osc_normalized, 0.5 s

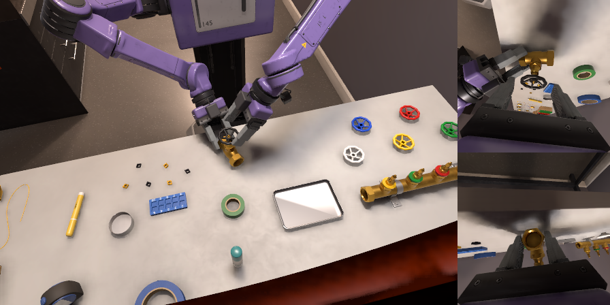R 489 -92 25, 73 23 -64, -30 95 0, 43. L 524 -64 119, 2 -57 -82, 100 3 0, 75. Camera 997 -144 731, -55 7 -83, 21 98 -6

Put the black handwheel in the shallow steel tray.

[0.000, 0.000, 0.000, 0.004, -0.004, 0.002, 0.29, 0.003, -0.080, -0.102, 0.000, 0.000, 0.000, -0.60]
